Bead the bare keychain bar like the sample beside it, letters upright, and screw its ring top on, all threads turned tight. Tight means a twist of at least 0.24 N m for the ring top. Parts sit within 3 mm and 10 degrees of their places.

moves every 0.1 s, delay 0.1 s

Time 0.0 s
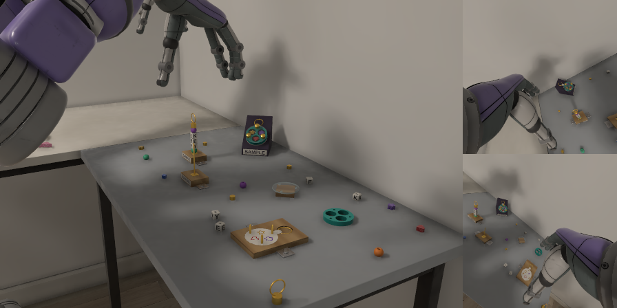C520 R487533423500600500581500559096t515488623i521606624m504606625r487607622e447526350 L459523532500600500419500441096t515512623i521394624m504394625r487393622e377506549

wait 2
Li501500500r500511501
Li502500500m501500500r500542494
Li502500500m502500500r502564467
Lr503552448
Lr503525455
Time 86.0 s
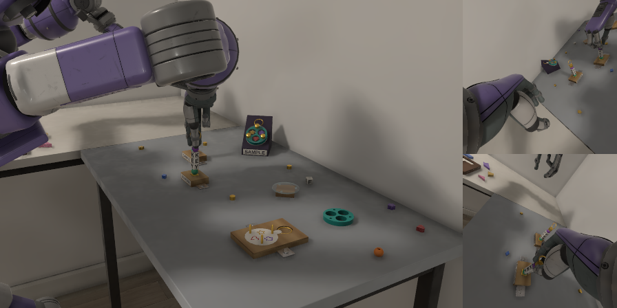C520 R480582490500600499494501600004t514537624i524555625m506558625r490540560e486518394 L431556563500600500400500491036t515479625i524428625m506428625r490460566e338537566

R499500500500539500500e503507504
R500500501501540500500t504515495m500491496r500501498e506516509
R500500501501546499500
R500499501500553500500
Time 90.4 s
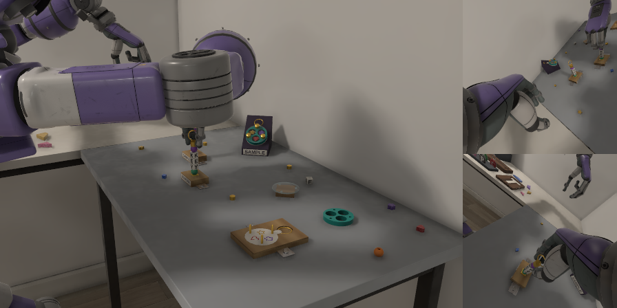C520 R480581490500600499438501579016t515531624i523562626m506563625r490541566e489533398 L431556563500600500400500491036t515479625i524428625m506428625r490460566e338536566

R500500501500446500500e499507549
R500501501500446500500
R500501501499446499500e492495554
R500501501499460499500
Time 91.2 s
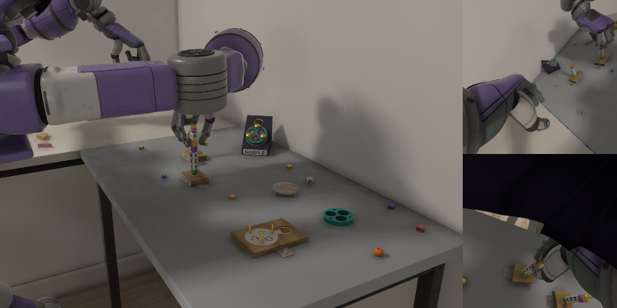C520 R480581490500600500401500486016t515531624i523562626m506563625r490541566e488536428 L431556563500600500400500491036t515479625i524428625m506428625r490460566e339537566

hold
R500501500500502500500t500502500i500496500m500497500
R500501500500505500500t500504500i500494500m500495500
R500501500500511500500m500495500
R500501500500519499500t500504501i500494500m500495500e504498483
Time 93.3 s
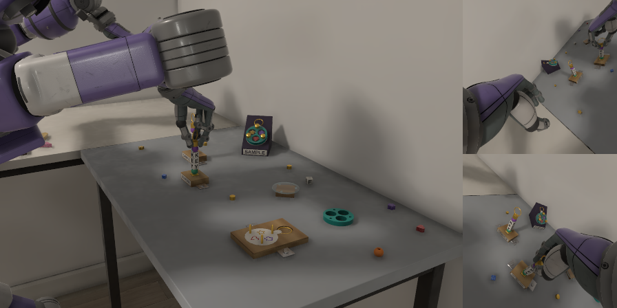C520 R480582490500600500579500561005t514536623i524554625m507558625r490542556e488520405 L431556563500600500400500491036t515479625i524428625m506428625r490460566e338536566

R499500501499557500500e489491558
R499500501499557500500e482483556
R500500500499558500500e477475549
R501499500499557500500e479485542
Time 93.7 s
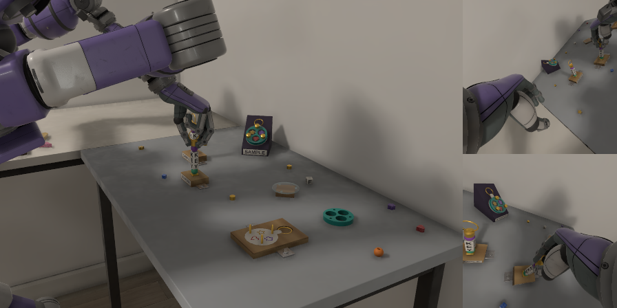C520 R480582491500600500599500485005t514536623i524554625m507558625r490542556e484516427 L431556563500600500400500491036t515479625i524428625m506428625r490460566e338536566

R500499500499556500500e481493537
R500500500500553500500e483494529
R500500501500544499500e486495521
R500500500500537500500e481485519
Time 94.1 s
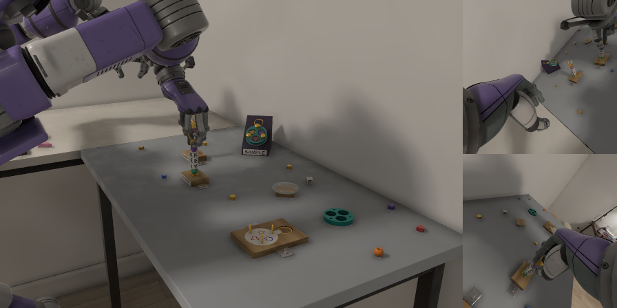C520 R480582490500600500556500417005t514536623i524554625m507558625r490542556e476511442 L431556563500600500400500491036t515479625i524428625m506428625r490460566e338536566

R500500500500530500500e474475519
R501499501501518499500e480480512
R500499501500506500500
hold
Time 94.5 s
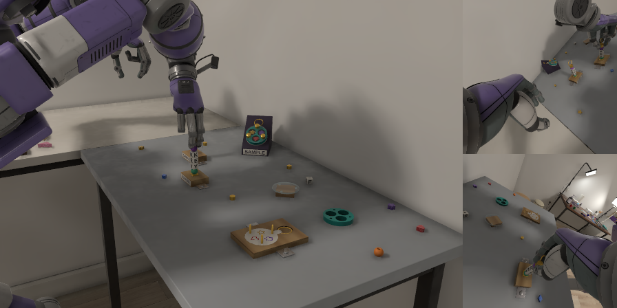C520 R480582491501600500517499402005t515536623i524555625m507558625r490542556e468504450 L431556563500600500400500491036t515479625i524428625m506428625r490460566e338536566

hold
R500499500500495500500t502509497i499497499m499493497
R500498500500488500500t500502500i500499500m500498500e505501494
R500499499500472500500t500499500i500501500m500501500
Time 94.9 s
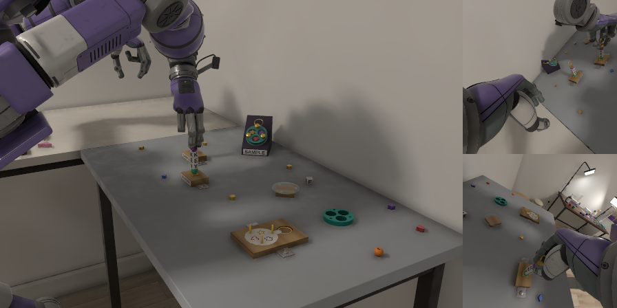C520 R480582491500600499519499402005t515536623i524555625m506558625r490542556e468504450 L431556563500600500400500491036t515479625i524428625m506428625r490460566e338536566

R500500499500456500500t500499500i500501500m500502500e512498481
R499499500500447500500t500499499i500502499m500502499e518501473
R499500500500445501500t500498500i500502500m500502500e522506467
R499500499500445500500i500502500e521505463
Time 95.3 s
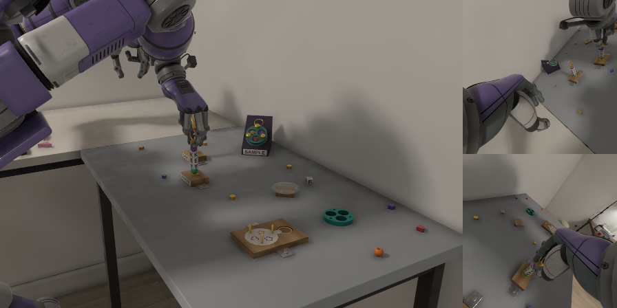C520 R480581491500600499568499427009t515534624i524556625m506561626r490542556e473504442 L431556563500600500400500491036t515479625i524428625m506428625r490460566e338536566

R500500499500445500500t500499500
R500499500500445500500i500501500m500501500e520509454
R500500499500446500500t500501500i500502500r500499502
R500501499500445501500t500500501i500503500r500499504
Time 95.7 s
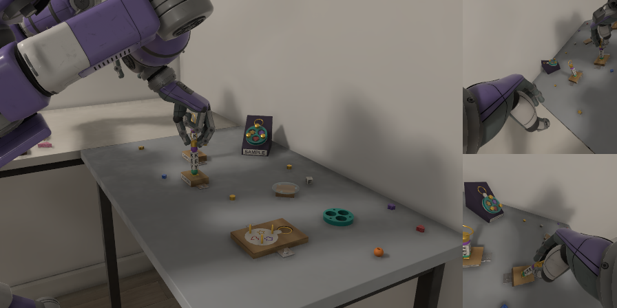C520 R480581490500600499600500498012t515532624i524558625m506562626r490542556e481506426 L431556563500600500400500491036t515479625i524428625m506428625r490460566e338536566

R500500499500446501500r500499505e510511445
R501500499500446501500t500499500r500499505
R502500499500447500500i500501501r500499505e502511455
R502501499500451501500t500499500i500501501r500499504
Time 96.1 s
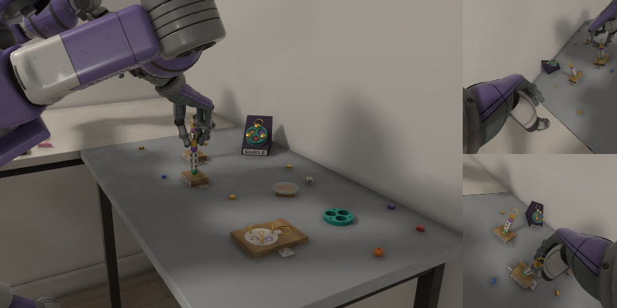C520 R479581490500600499571501570014t515532624i524561625m506563626r490541561e485512404 L431556563500600500400500491036t515479625i524428625m506428625r490460566e338536566

R502500500500457501500r500500503
R502500500501459501500
R502500501501462501500r500500501e503511494
R502500501500464500500
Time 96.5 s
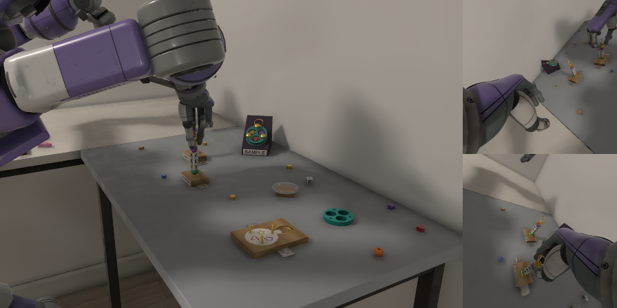C520 R480581490500600499513501599016t515531624i524562626m506563626r490540565e485516393 L431556563500600500400500491036t515479625i524428625m506428625r490460566e338536566

R501500501500462500500
R501502500500456500500
R501501500500451500500e508524528
R500500501499448500500
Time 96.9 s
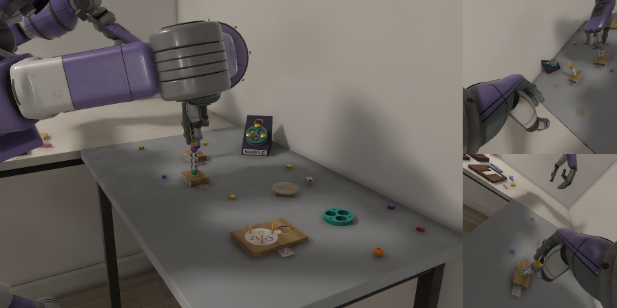C520 R480581490500600499457501590016t515531624i524562626m506563626r490540566e488526396 L431556563500600500400500491036t515479625i524428625m506428625r490460566e338536565

R500499501500445500500e503514548
R500500501500445500500
R500501501499445500500e494505553
R500501501499444500500
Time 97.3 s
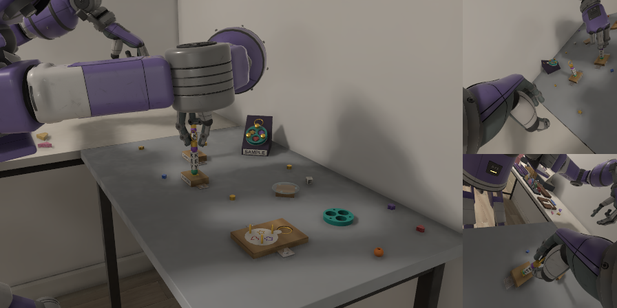C520 R480581490500600500407500536016t515531624i524562626m506563626r490540566e490532414 L431556563500600500400500491036t515479625i524428625m506428625r490460566e338536566

R500500501499449499500e488498547
R500500500499468499500
hold
hold
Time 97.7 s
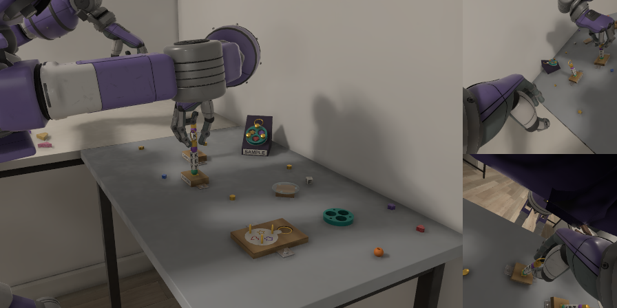C520 R480581491499600500405499470016t515531624i524562626m506563626r490540566e486532432 L431556564500600500400500491036t515479625i524428625m506428625r490460566e338536566

hold
R500501501500502499500t500504500i500496500m500496500
R500502500500505500500t500505500i500494500m500494500
R500501500500511500500t500505500i500494500
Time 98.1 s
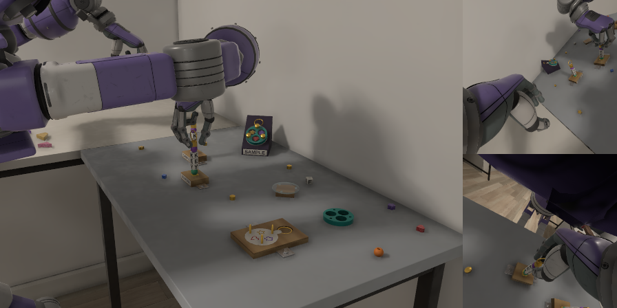C520 R480581490500600500405500469016t515531624i524562626m506563626r490540566e486532432 L431556563500600500400500491036t515479625i524428625m506428625r490460566e338536566

R500501500500519500500t500505500i500493500m500494500
R500500499500533499500t501504499i499497499m500498499e508498471
R501500499500546499500t502511496i499495497m500495497r500500498
R501500499501552500500t503517493i498494496m499493495r500500497e507494448
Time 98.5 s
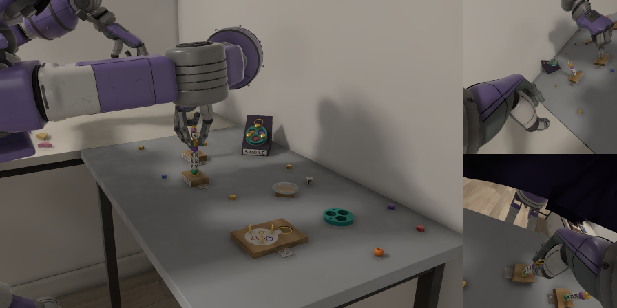C520 R480581490501600499400501498007t514534625i524555626m506557626r490540566e488533425 L431556563500600500400500491036t515479625i524428625m506428625r490460566e338536566

R500500499501553500500t504518493i498493497m499491495
R499499499501555500500r500500497
R499499499501553500500t503515494i498492497r500500497e496483456 Le500501500
R500499500502550500500t503515495
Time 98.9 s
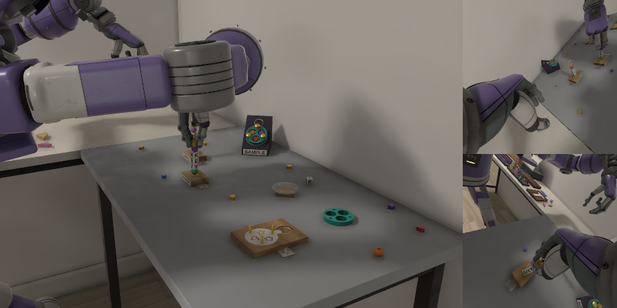C520 R480582490501600498426502567005t514537624i524556625m506557625r490540562e490530405 L431556563500600500400500491036t515479625i524428625m506428625r490460566e338536565

R500499500502546500500r500500497e490465477
R499499500501542500500
R499499500501539500500r500501497
R498499500500536500500e494482500
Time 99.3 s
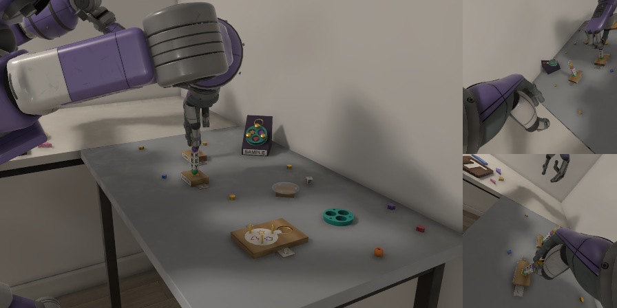C520 R480582490500600499485501599005t514537624i524556625m506557625r490540559e486517394 L431556563500600500400500491036t515479625i524428625m506428625r490460566e338536566

R499500500500537500500e501502503
R500500500500542500500r499501499e507517507
R501499501501546500500
R501499501501550500500
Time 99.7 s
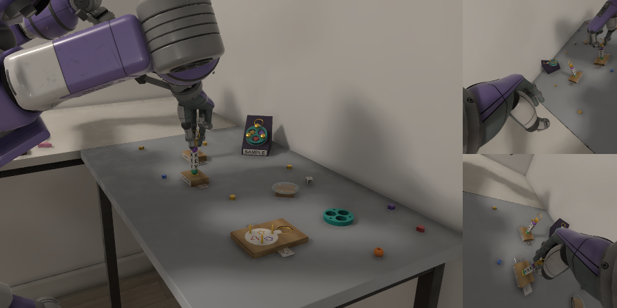C520 R479582490500600499539501592005t514537624i524556625m506557625r490541557e486515396 L431556563500600500400500491036t515479625i524428625m506428625r490460566e338536566

R500499502500553499500r500501499
R499499502500554499500e496491553
R500499501500554499500e492491554
R500500501500554500500e488491553
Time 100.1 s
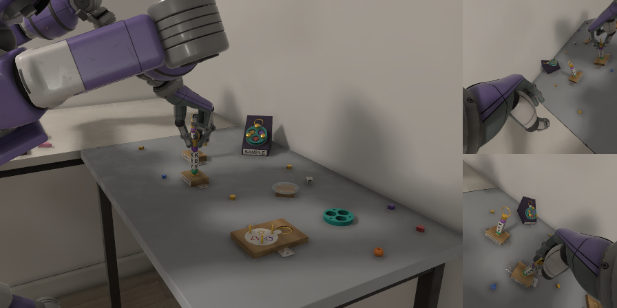C520 R480582490500600500591500542005t514537624i524556625m506557625r490543556e486514412 L431556563500600500400500491036t515479625i524428625m506428625r490460566e338536566

R500500501499554500500e486493549
R500499501499554500500
R500500501499555500500e486502539
R500500500500554500500e484497534
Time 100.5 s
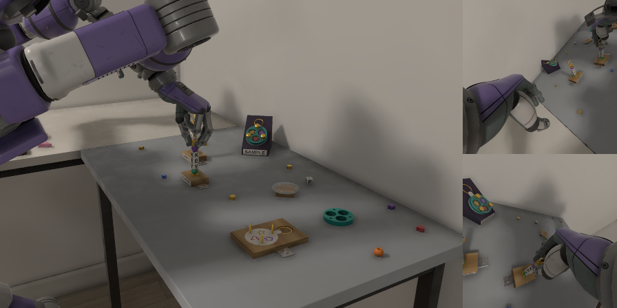C520 R480582490500600500594500465005t514537624i524556625m506557625r490543556e481512432 L431556563500600500400500491036t515479625i524428625m506428625r490460566e338536566

R500500500500552499500e482492529
R500500500500545500500e486495522
R500500500500538500500e483488519
R500500500500533500500e473475521
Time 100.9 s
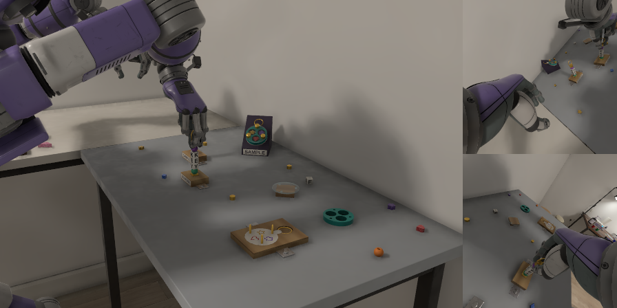C520 R480582491500600500546500411005t514537624i524556625m506557625r490543556e475511444 L431556563500600500400500491036t515479625i524428625m506428625r490460566e338536566

R501499501500520500500e478480515
hold
hold
hold
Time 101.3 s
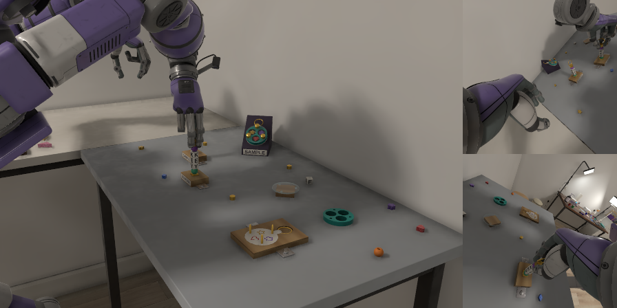C520 R480582491500600499516499401005t514537624i524556625m506557625r490543556e468504450 L431556563500600500400500491036t515479625i524428625m506428625r490460566e338536566

hold
R499499500500495500500t502511496i499494498m500495498e503501497
R499499500500488500500t501503499i500498499m500498499e507503493
R500499500500472500500t500499500i500501500m500501500e511503487
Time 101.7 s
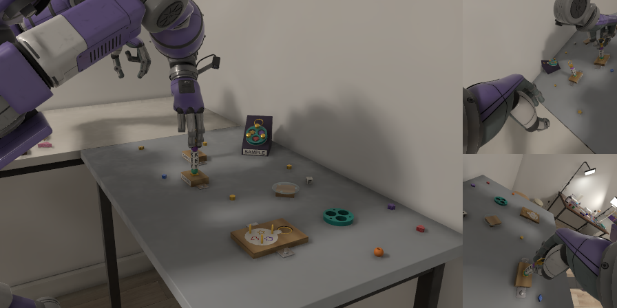C520 R480582491500600499519499402005t515537624i524556625m506557625r490543556e468504450 L431556563500600500400500491036t515479625i524428625m506428625r490460566e338536566

R500499499500457500500t500499500i500501500m500502500
R499500499500448500500t499498500i499502500m500502500e513497476
R499500500500446500500t499498500i500502500m500503500e518503471
R499500500500446500500t499498500i500503500m500503500e523509464
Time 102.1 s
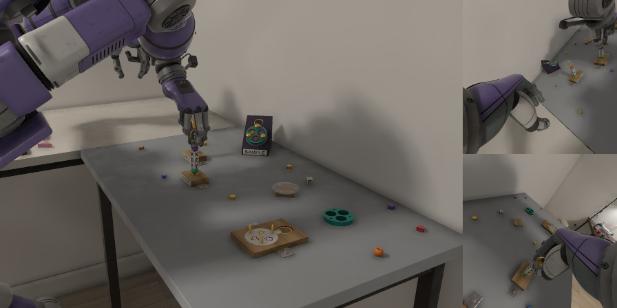C520 R480581490500600499567499426009t515534624i524558626m506559625r490543556e472504443 L431556563500600500400500491036t515479625i524428625m506428625r490460566e338536566

R500500500500447500500i500502500e523512460
R500500499500447500500i500502500m500501500r500500501
R500500499500448500500r500499504
R500499499500446500500t500499500r500499505e512505448
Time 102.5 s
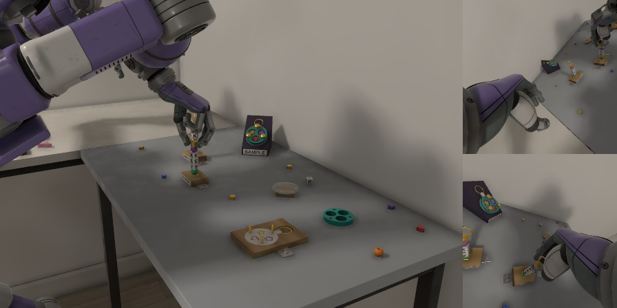C520 R480581490500600499600500494014t514532624i524561625m506562625r490543556e481508426 L431556563500600500400500491036t515479625i524428625m506428625r490460566e338536566

R501500499500447501500r500499505
R501500499500446501500r500499505e506510447
R501501499500448501500r500499504
R501500500500452500500t501500500r500499504
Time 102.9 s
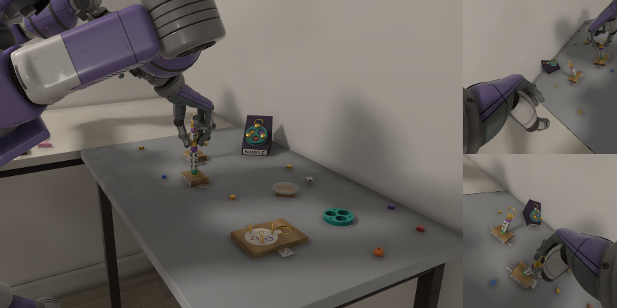C520 R479581490500600499575501567015t514532624i524562625m506562625r490541562e485511405 L431556563500600500400500491036t515479625i524428625m506428625r490460566e338536566

R502500500500457501500
R502500500500460501500e500507486
R502500500501461501500e503516491
R502500501501462500500e508533497
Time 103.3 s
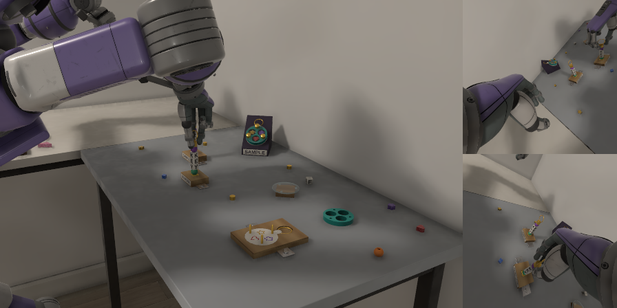C520 R480581490500600499518501598015t515532624i524562625m506562625r490540566e485515394 L431556563500600500400500491036t515479625i524428625m506428625r490460566e338536566

R502501500500459500500e511548505 Le500499500
R502501500499453500500
R501501500500450500500
R500500501500446500500
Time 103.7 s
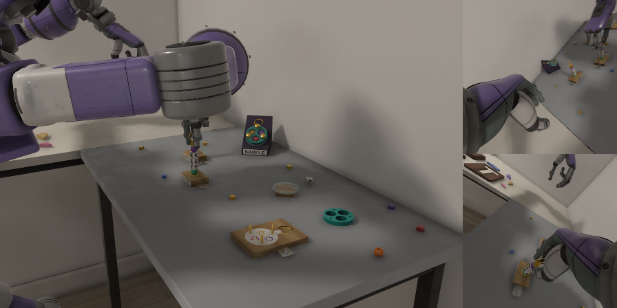C520 R480581490500600499460501591015t515532624i524562625m506562625r490540566e489531396 L431556563500600500400500491036t515479625i524428625m506428625r490460566e338536566

R500500501500446500500
R500500501500446500500e499506552
R500501501499446500500e494496552
R500500501499447499500
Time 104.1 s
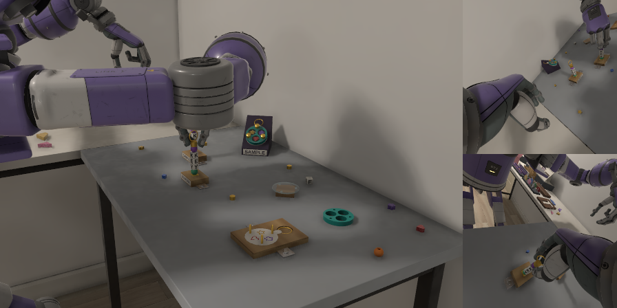C520 R480581490500600500407499537015t515532624i524562625m506562625r490540566e490537414 L431556563500600500400500491036t515479625i524428625m506428625r490460566e338536566

R500499501500446499500e488494551
R500501501499446499500e485488546
R500500501499457498500e486480533
R501499501499478498500
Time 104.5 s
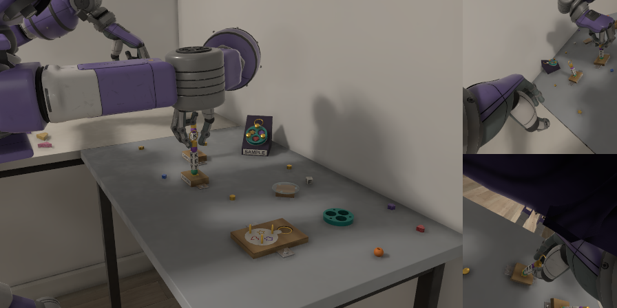C520 R480581490498600500408499461015t515532624i524562625m506562625r490540566e486535434 L431556563500600500400500491036t515479625i524428625m506428625r490460566e339537566

hold
hold
hold
R500501500500502499500t500505500i500495500m500496500
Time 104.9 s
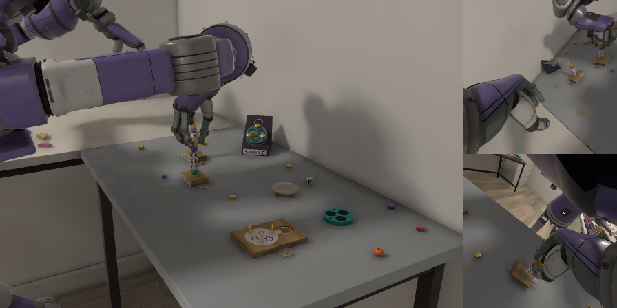C520 R480581490499600500417499444015t515532624i524562625m506562625r490540566e484531438 L431556563500600500400500491036t515479625i524428625m506428625r490460566e338536565

R500502500500505499500
R500501499500511500500i499494500m500496500
R500500499500519500500t500499500m501500500
R501501499500534500500t501506498i499497499m500498499e509499473
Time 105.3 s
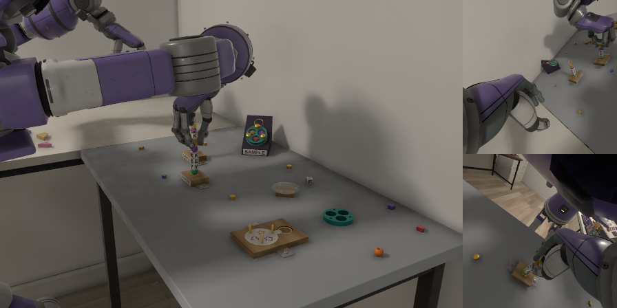C520 R480581491500600499413500451009t515535625i524558626m506559625r490540566e484532436 L431556563500600500400500491036t515479625i524428625m506428625r490460566e338536566

R500501499501547500500t502513496i499495498m500495498r500500497
R500500499501554500500t502517494i499495497m499493497e512497449
R500500499501557500500t503516494i499494497m500492496
R501500499501557500500r500500497e505491445
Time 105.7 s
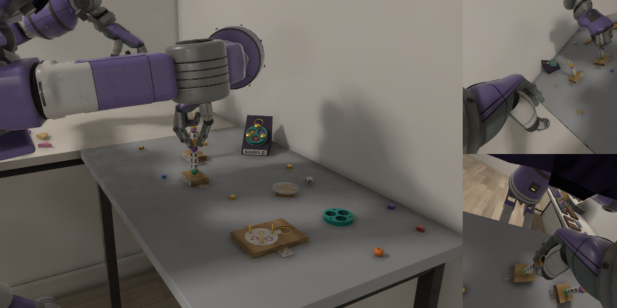C520 R480582490501600499400501509006t514537624i524556625m506559625r490540564e488531422 L431556563500600500400500491036t515479625i524428625m506428625r490460566e338536565

R500499499501557500500t503514495i498493498
R500499499501555500500r500500497
R499499500501553500500r500501497e493476464
R499499500501546500500e490466477
